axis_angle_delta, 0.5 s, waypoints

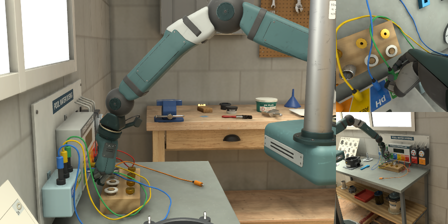R 371 601 96, 69 39 -61, -67 4 -74, 3, tips 17 34 106, 18 59 107, 7 45 62. Base. Camera -766 607 463, 97 -19 -17, -19 -98 0

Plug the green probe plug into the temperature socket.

position: 0.1 0.4 -1.1; rotation: -0.49 0.52 -0.70 4.5; gripper: 0.0; thumb: 0.0 0.6 -0.3; index: 0.1 -0.5 -0.3; middle: 0.0 0.0 0.0
base: 0.0 0.0 0.0
